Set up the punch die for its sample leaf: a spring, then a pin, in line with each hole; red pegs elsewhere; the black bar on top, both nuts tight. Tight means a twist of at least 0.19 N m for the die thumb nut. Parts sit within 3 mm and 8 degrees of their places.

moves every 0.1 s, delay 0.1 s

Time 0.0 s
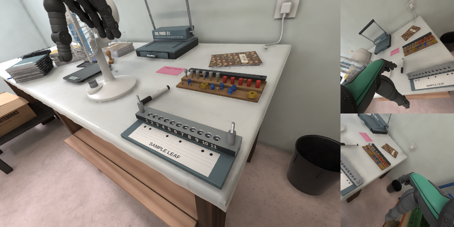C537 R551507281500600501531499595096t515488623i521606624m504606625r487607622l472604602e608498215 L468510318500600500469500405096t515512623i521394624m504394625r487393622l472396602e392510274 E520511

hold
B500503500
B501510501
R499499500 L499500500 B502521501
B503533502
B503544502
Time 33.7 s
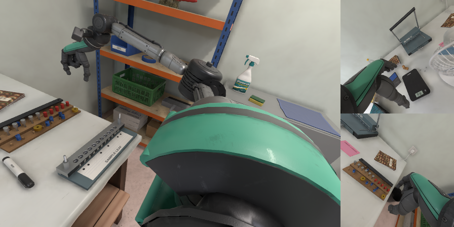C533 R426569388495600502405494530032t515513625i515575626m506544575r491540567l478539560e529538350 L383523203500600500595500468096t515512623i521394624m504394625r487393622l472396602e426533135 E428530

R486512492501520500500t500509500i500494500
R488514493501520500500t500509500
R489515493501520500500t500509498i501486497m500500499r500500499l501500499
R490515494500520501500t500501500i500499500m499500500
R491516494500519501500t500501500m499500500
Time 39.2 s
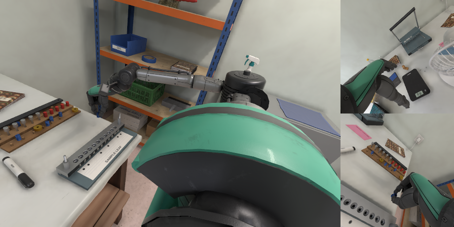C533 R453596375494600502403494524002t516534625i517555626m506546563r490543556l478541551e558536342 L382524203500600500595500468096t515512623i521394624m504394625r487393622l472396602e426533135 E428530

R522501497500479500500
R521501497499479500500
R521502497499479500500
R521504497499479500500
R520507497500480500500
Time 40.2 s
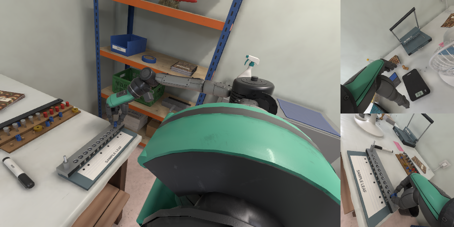C533 R467602373494600498404493472002t516534625i517555626m506546563r490543556l478541551e562538340 L382524203500600500595500468096t515512623i521394624m504394625r487393622l472396602e426533135 E428530

hold
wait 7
R500500500
R499502502
R498503502
R498503502
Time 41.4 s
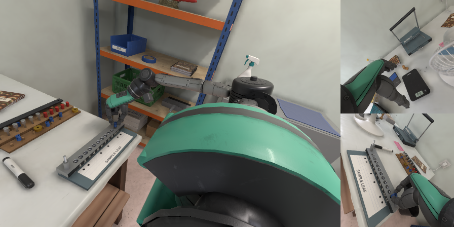C533 R467603374494600498404494472002t516534625i517555626m506546563r490543556l478541551e561538341 L382524203500600500595500468096t515512623i521394624m504394625r487393622l472396602e426533135 E428530

R500503500
R500504500
R500504500
R500504500
R500504500
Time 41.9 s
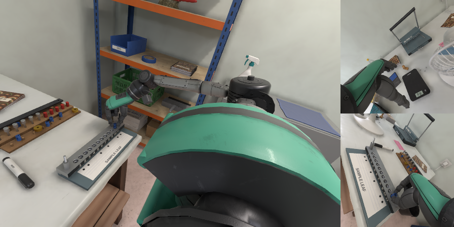C533 R467605374494600498404494472002t516534625i517555626m506546563r490543556l478541551e561538341 L382524203500600500595500468096t515512623i521394624m504394625r487393622l472396602e426533135 E428530

hold
hold
hold
R500499500500499500500t501506498i500495498
Rt500501500i500499500
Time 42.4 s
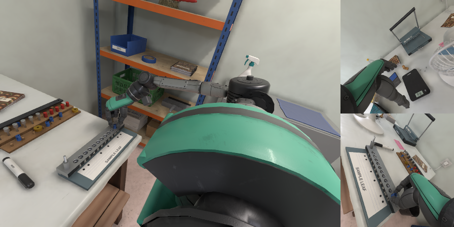C533 R467606374494600498404494472002t516534625i516556626m506546563r490543556l478541551e560538341 L382524203500600500595500468096t515512623i521394624m504394625r487393622l472396602e426533135 E428530

Rt500499500i500501500
Rt500498500i500501500
R500499500t500498500i500502500
R500498500500501500500t500498500i500503500
R500496500t500493499i499509499m500500502r500499502l500499501
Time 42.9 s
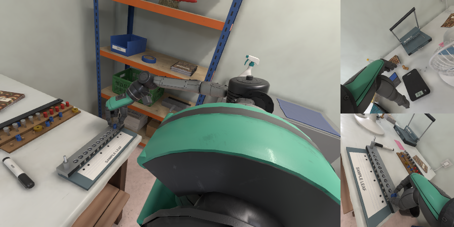C533 R467605374494600498404494472006t515531625i516558626m506546563r490543556l478541551e560538341 L382524203500600500595500468096t515512623i521394624m504394625r487393622l472396602e426533135 E428530

R501493500i499510499m500498506r500498506l501498505
R500485500t500496500m500497506r500499504l500499504
R496477500500501500500m500500505r500497504l501498504
R484468499500503500500m500501504r500498504l500499504
R472464499500504500500t500501500m500501504
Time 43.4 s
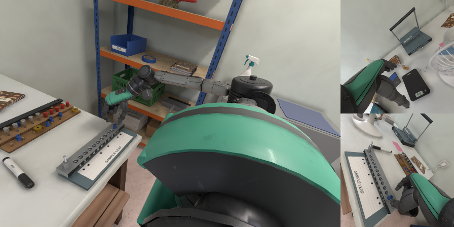C533 R464597374494600499404494474016t515525625i515569625m506544570r490539562l479539557e560537341 L382524203500600500595500468096t515512623i521394624m504394625r487393622l472396602e426533135 E428530

R458468498500505500500i500499500m500500502l500501503
R450477499500505499500m500500502r500500502
R445486498500505499500r500501501
R444491498501505500500r500501501
R443495498501505501500m500500501
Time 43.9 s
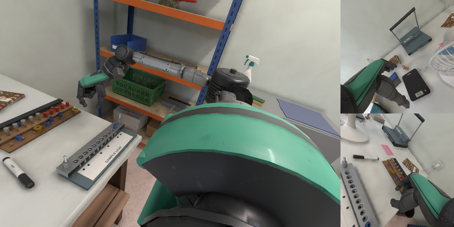C533 R440586373495600498402495482015t515526625i515568625m506544573r490540565l478539560e544538348 L382524203500600500595500468096t515512623i521394624m504394625r487393622l472396602e426533135 E428530

R443498498501505501500r500500501
R443501498501506500500
R444505498501506500500e449501502
R444510499501505501500e449501498
R447515499501505501500e450502495
